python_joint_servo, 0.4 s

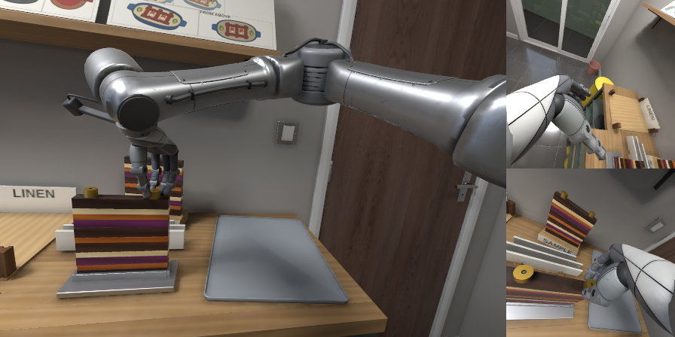R joints 101 43 -91 105 78 -101 137, 674 -121 214, 0 0 -100, 54 -84 0, 17, tips 16 35 134, 25 64 134, 6 71 136, -12 62 132. L joints 93 82 -59 125 -108 88 -23, 575 230 370, 64 -49 -59, -36 -87 33, 104, tips 9 10 133, 25 -112 135, 7 -113 135, -11 -113 131. Torso joints 716. Base. Camera 195 90 386, 66 -72 -21, -72 -69 9
right.servo_j([1.767, 0.754, -1.592, 1.831, 1.369, -1.765, 2.389])
right.gripper.move(0.017)
right.move_thumb(0.016, 0.035, 0.134)
right.move_index(0.025, 0.064, 0.134)
right.move_middle(0.006, 0.071, 0.136)
right.move_ring(-0.012, 0.062, 0.132)
left.servo_j([1.617, 1.434, -1.028, 2.179, -1.884, 1.538, -0.393])
left.gripper.move(0.104)
left.move_thumb(0.009, 0.010, 0.133)
left.move_index(0.025, -0.112, 0.135)
left.move_middle(0.007, -0.113, 0.135)
left.move_ring(-0.011, -0.113, 0.131)
torso.move(0.716)
base.move(0.000, 0.000, 0.000)

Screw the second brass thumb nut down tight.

right.servo_j([1.768, 0.750, -1.593, 1.825, 1.372, -1.768, 2.386])
right.gripper.move(0.022)
right.move_thumb(0.016, 0.031, 0.134)
right.move_index(0.025, 0.070, 0.135)
right.move_middle(0.006, 0.074, 0.136)
right.move_ring(-0.012, 0.069, 0.132)
left.servo_j([1.616, 1.436, -1.028, 2.179, -1.883, 1.536, -0.394])
